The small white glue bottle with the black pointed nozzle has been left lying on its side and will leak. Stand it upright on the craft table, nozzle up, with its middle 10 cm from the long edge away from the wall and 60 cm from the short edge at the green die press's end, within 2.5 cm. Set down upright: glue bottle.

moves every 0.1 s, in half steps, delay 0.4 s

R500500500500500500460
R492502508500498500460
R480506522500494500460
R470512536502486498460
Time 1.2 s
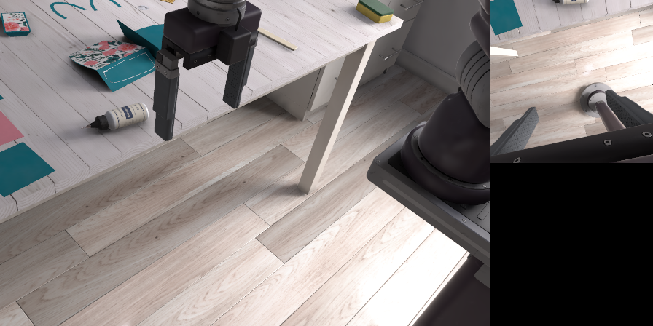C542 R503602377500600500570500572110e542489363

R464516544504474496472
R465516546504466494500
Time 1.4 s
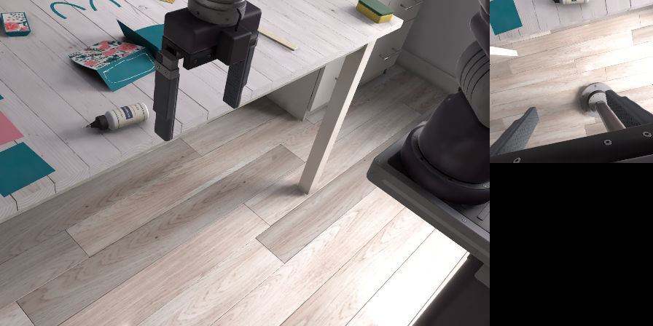C542 R502602378500600500569500572102e541489363

R464516544504462494500
R466516540504462494500
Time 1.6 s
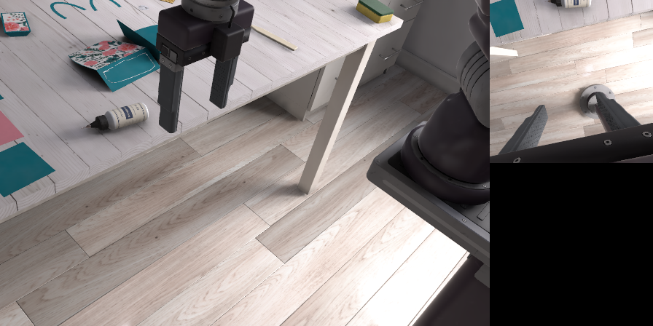C542 R499603381501600500566499575070e538491365

R466518540502462494500
R466518540502462494500
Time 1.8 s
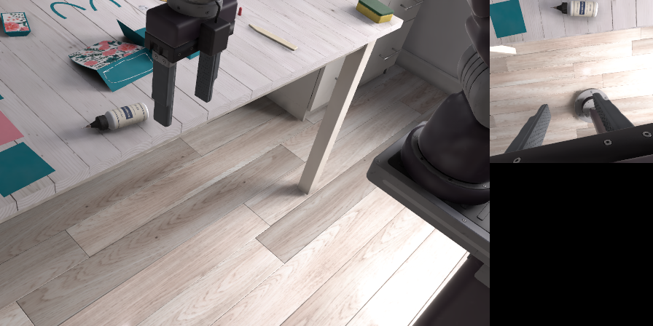C542 R495605386503600502556497583054e534494368

R466518540502462494500
R468520538502462494500
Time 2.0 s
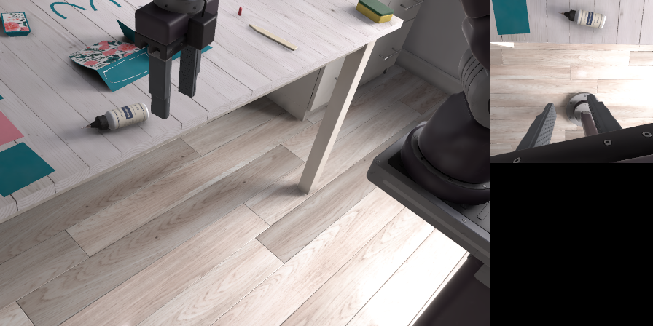C542 R492607391505600503544495590052e530497371

R468520538502462494500
R468520538502462494500
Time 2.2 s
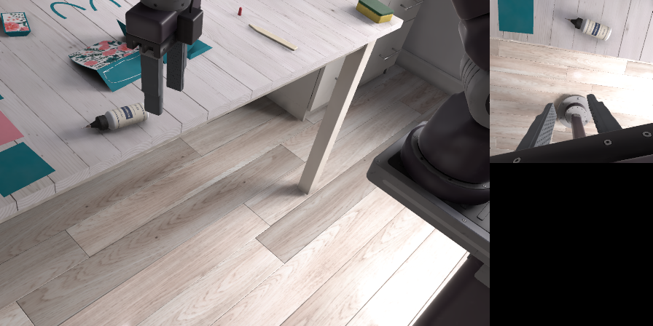C542 R488608395507600505531493595052e527501375

R468522538500462492500
R468524538500464492500
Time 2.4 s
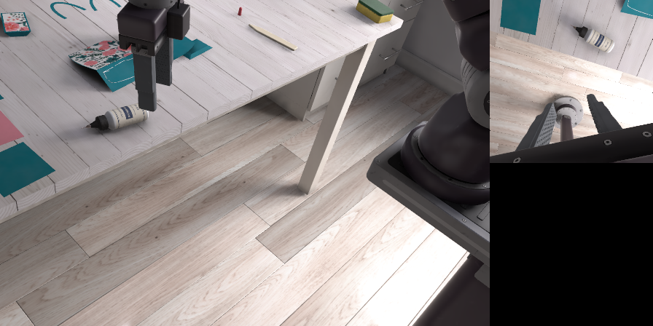C542 R485610399509599506517492598052e524505378

R468526538500464492500
R470526538500462492500
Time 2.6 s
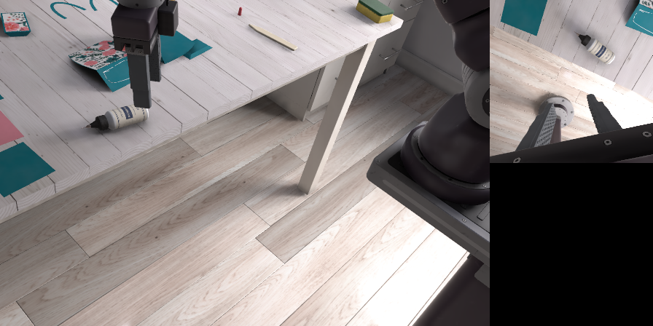C542 R481613403511599508503492600052e521509381

R472526538500462492500
R472530538500462492500
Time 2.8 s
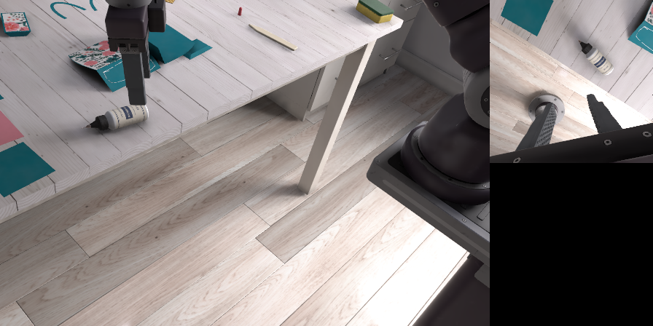C542 R478615407514599509489492599052e518514384

R472532536498462490500
R474538538498464490500
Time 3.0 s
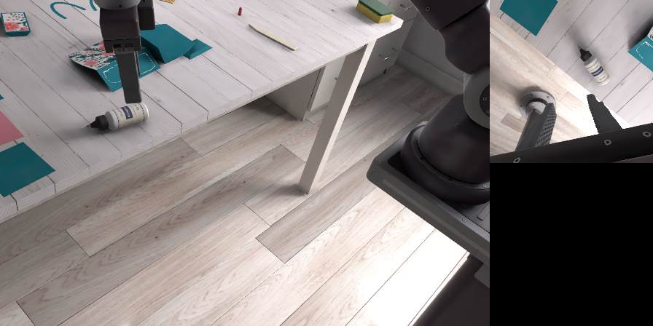C542 R475618411516598511475493597052e515519387

R474544540498468492500
R480546536500476496500
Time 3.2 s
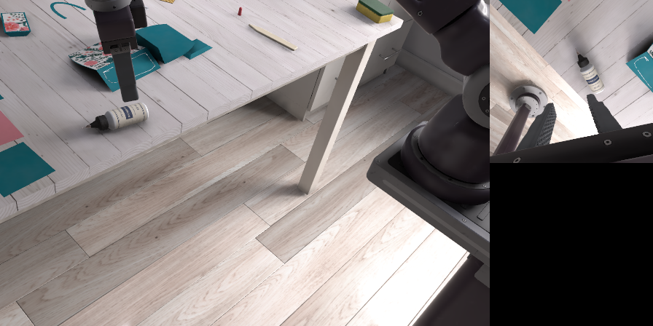C542 R472621415517598512462495592052e513525389

R488540530500488498500
R492526518500496500500
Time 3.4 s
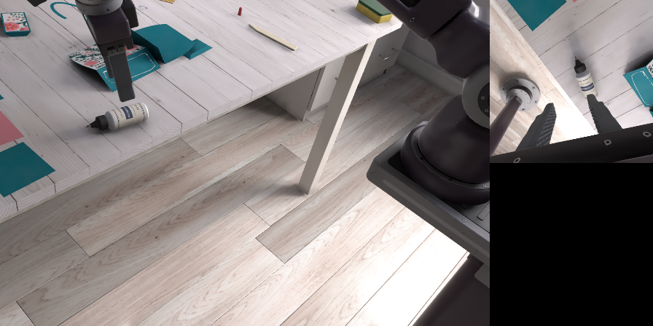C542 R470624419520597514450498586052e510533392

hold
hold
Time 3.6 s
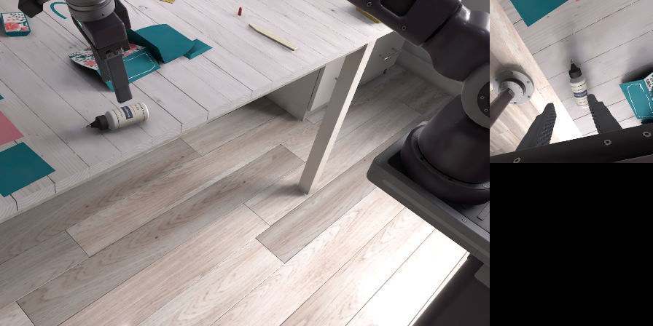C542 R468629423521597515442500581052e508541393

R500500500
hold
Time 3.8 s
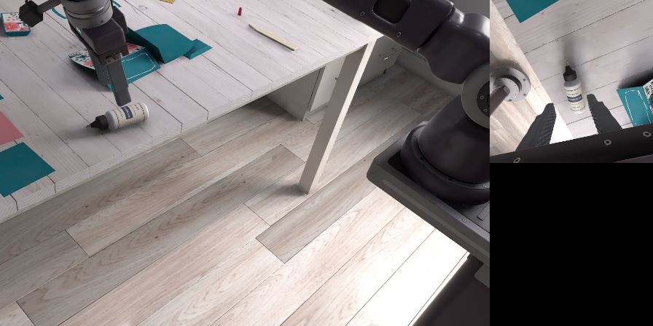C542 R467632425521597515440501580052e507545394

R498510500
R496524500
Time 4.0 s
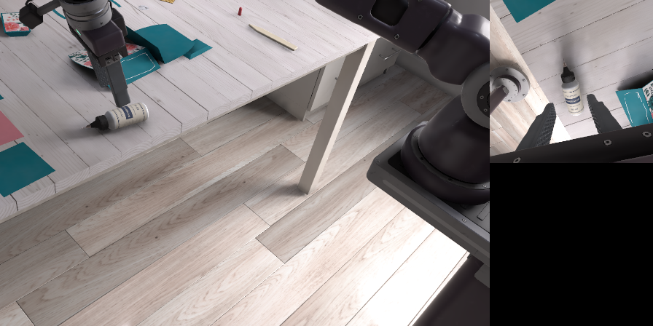C542 R467633426521597515440500580052e507545394

R500542504
R506558508500500500497
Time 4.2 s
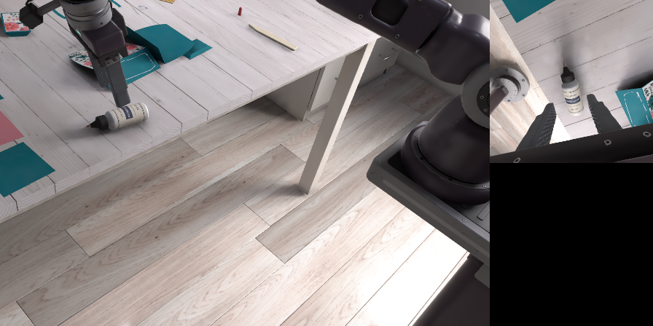C542 R467633426521597515440500580052e507545394

R510562510
R508554508
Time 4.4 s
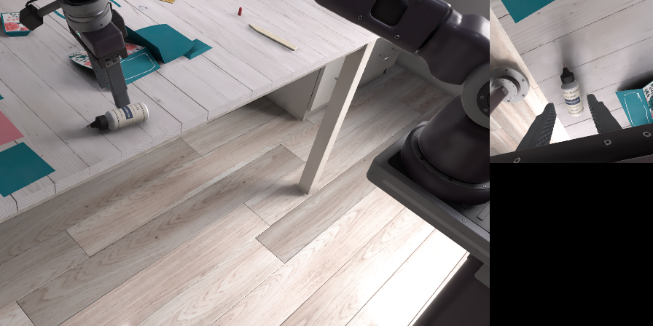C542 R466635426521597515440500580052e507547394

R506540506
R504526504500500502497
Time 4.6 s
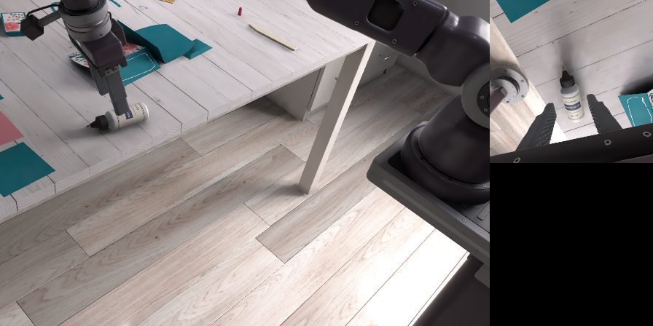C542 R467641426521597515440501580052e506551395

R504514502
R500504502500500500497
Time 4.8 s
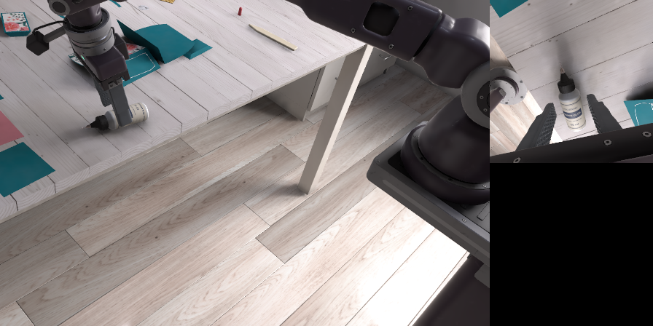C542 R468647427521597515440501580049e506555395

hold
R500500500502500500497
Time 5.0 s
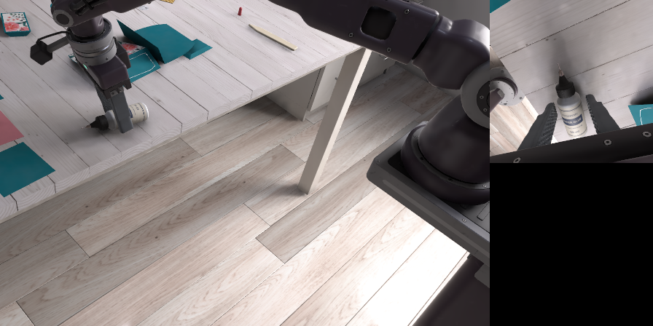C542 R469650428521597515440500580046e506557396

hold
R500498500500500500497
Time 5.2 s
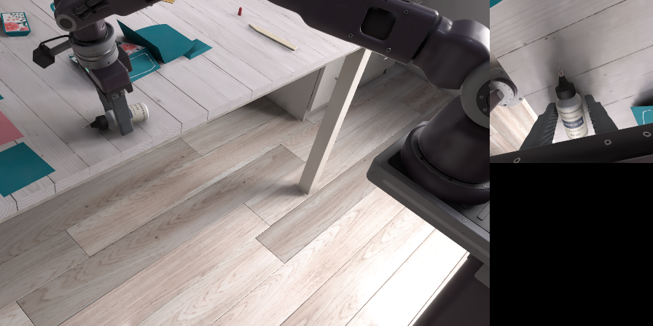C542 R469651428521597515440500580043e506557396

hold
R500500500500500500497
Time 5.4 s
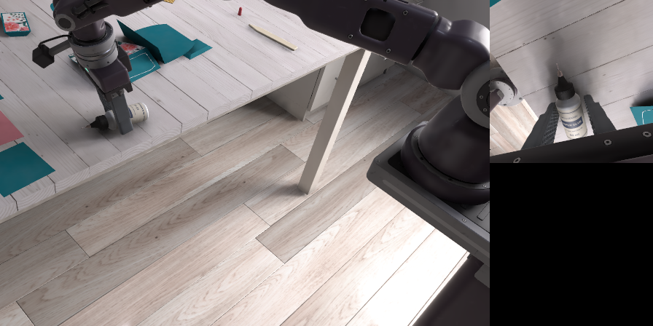C542 R469651428521597515440500580040e506557396

hold
R500500500500500500497
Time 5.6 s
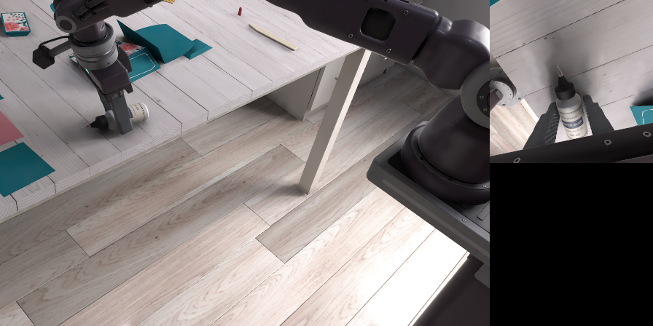C542 R469650428521597516440500580037e506557396

hold
hold
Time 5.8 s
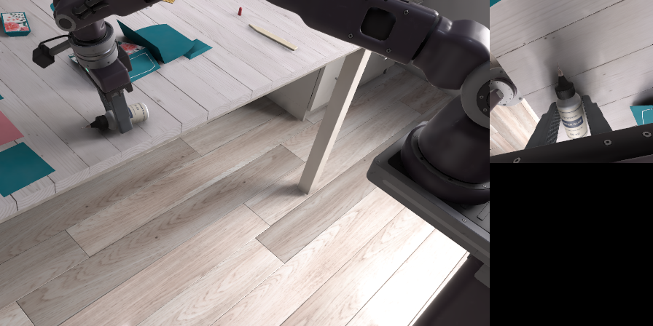C542 R469650428521597515441500580035e506557396

hold
R498494500500500504500
R496488500500502508500
R494486502502506516500
R492486502502510524500
R494488500502514530500
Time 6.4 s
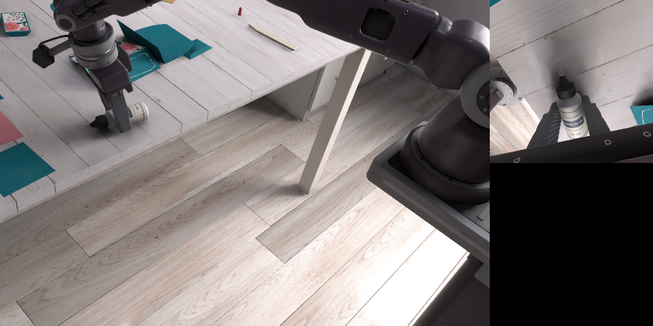C542 R469650428521597515440500580034e506556396

R494488500500514532500
R492488500500514534500
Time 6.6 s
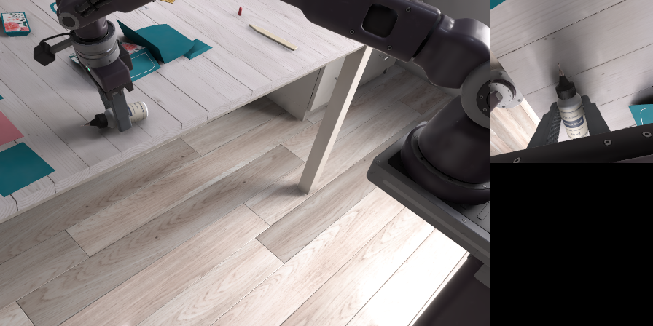C542 R468649428517597516441497581034e507551396

R490488502500514534500
R490490500498514534500
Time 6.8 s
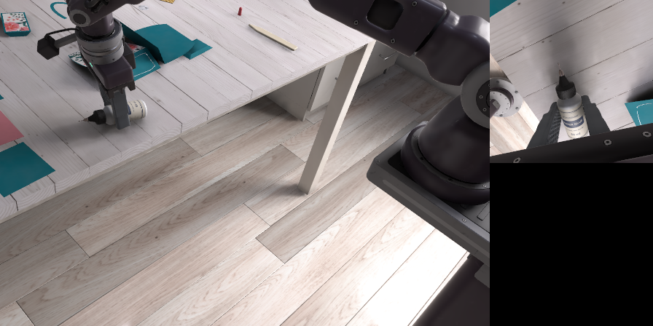C542 R467648428508598516445491583034e509543397

R490488500496512534500
R490488500496512534500
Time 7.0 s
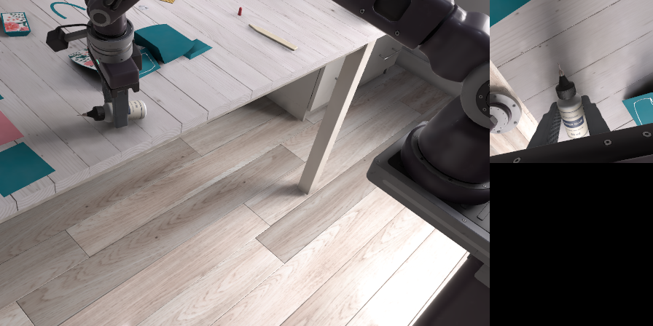C542 R467647428497599516451484586034e510537396

R490488502496512534500
R492488502496512532500
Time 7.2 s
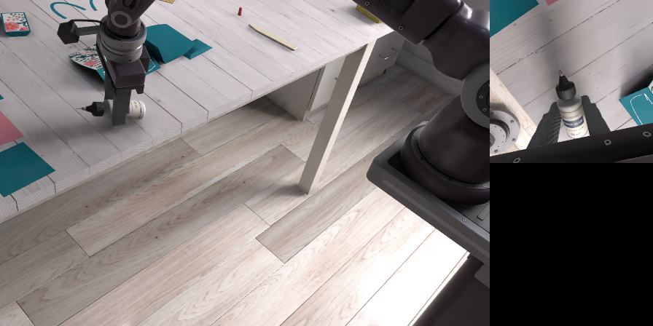C542 R466646428486597517458478588034e511533395

R490486502494512532500
R490486502492512534500
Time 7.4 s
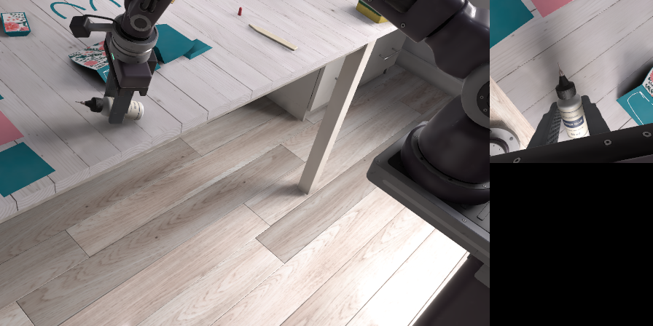C542 R465644428474595517465475590034e512530394

R490488502492512534500
R492488502492512534500
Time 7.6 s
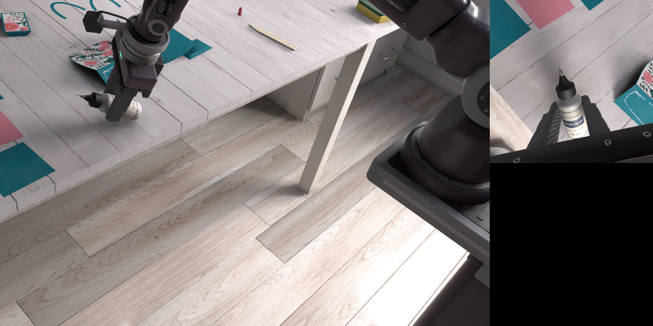C542 R464643429463592517473472592034e512529393

R492486500492510534500
R492486502490510534500
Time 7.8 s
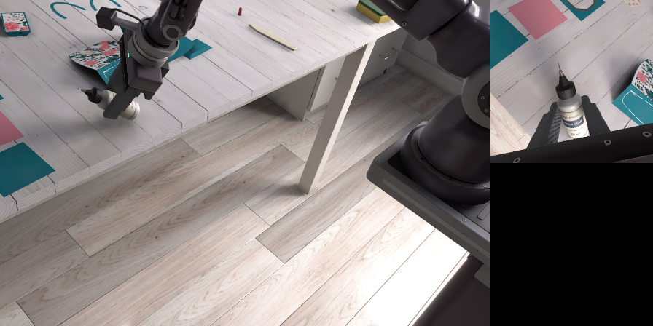C542 R463642429454587517480471594034e513529395

R490486502490508534500
R490486502490508534500
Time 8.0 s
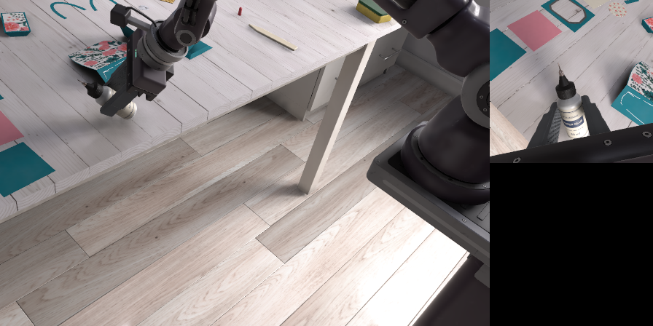C542 R462640429444581517488472595034e514530397

R492484502488508534500
R492486502486506534500
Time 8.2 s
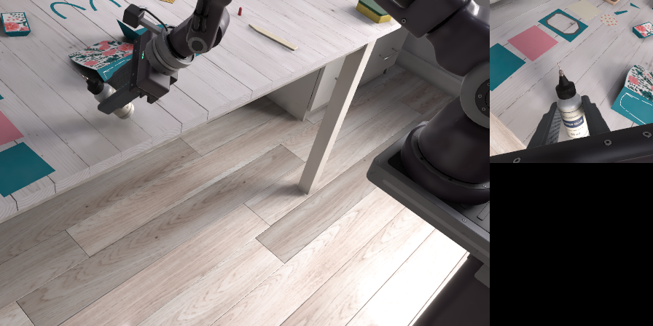C542 R461639429435574517495473596034e515531401

R492484502488506534500
R492486504488506534500
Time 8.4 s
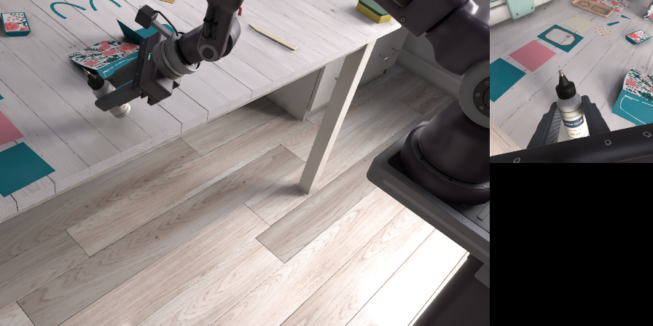C542 R460637429427566517501477597034e517534405

R492486504486504534500
R492486504486502532500e516546534
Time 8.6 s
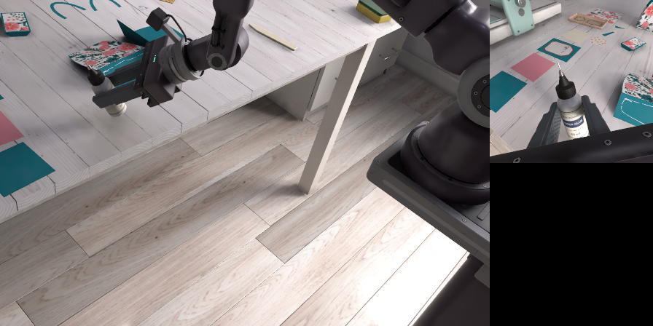C542 R459636430419557517507481598034e519537410

R494488506488502528500
R492496506492502520500
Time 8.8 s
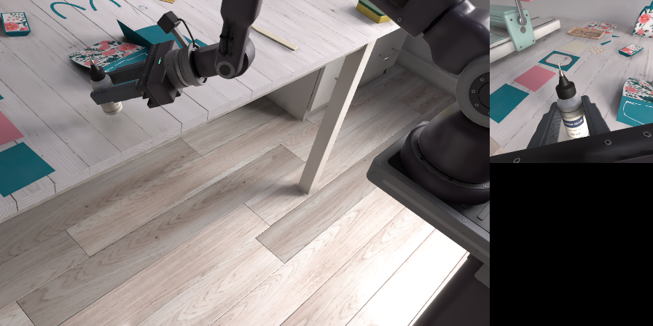C542 R458634430413547517511487598034e520541415

R492504506496502510500
R496506502498500504500
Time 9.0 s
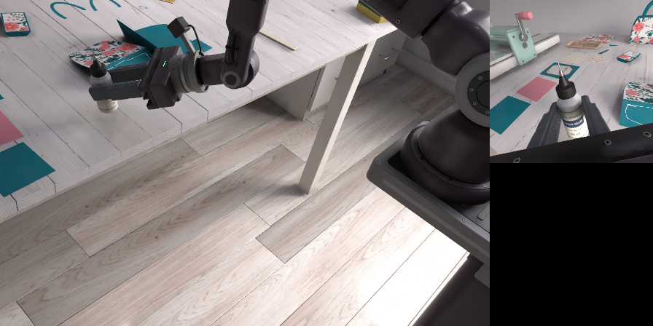C542 R457633430409537516514493599034e522546418

R500504502
hold
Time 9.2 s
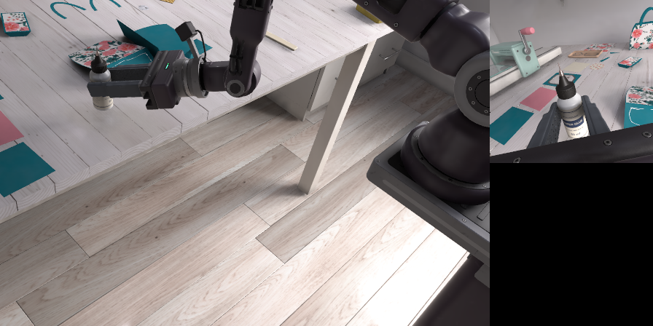C542 R457632431406529515515498599034e523550420

hold
R500506500
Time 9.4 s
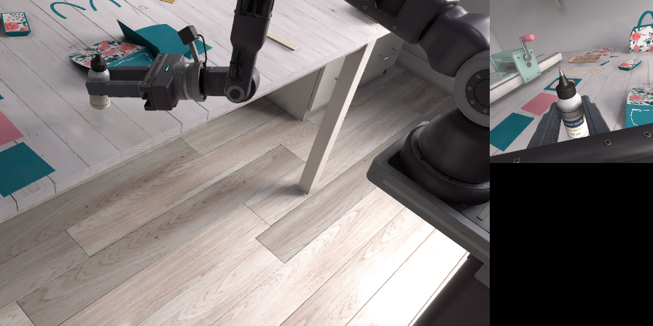C542 R456632432405527515516500599034e524552421

R500514498
R500522498
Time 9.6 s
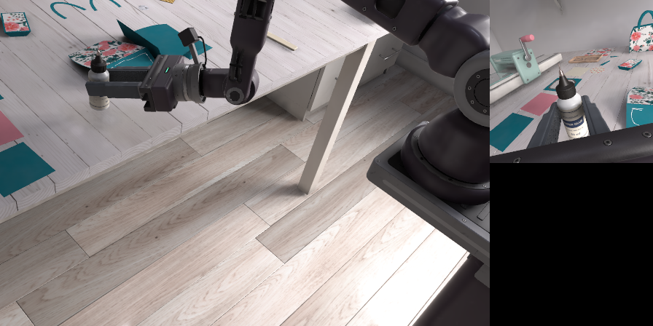C542 R456633432405527515516500599034e524552421

R500526500
R500524500
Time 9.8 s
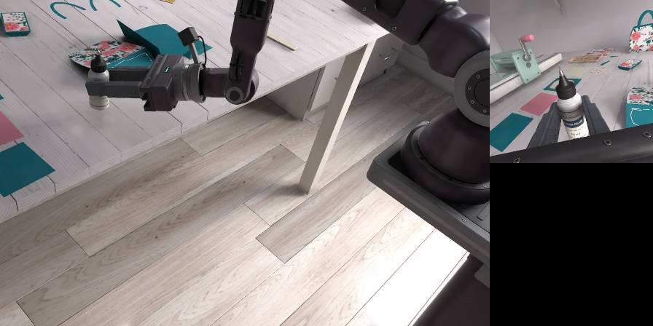C542 R456633432405527515516500599034e524552421

R500520500
R502514500
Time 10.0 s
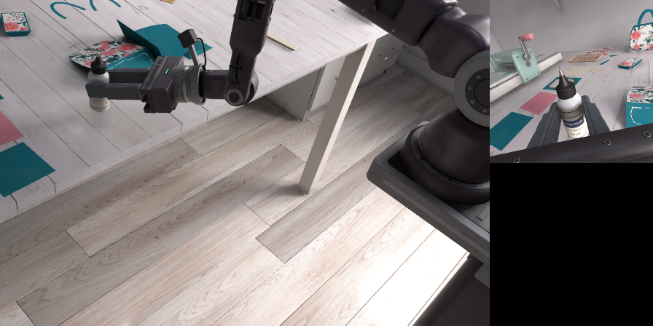C542 R456634432405527515516500599034e523555421

R500508500
hold
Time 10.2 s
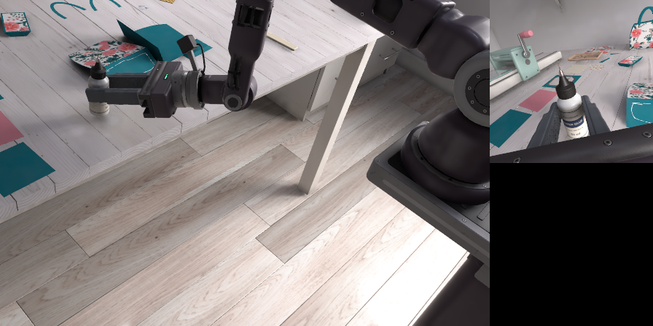C542 R456637432405526515516500599034e523557421

R500506500
hold
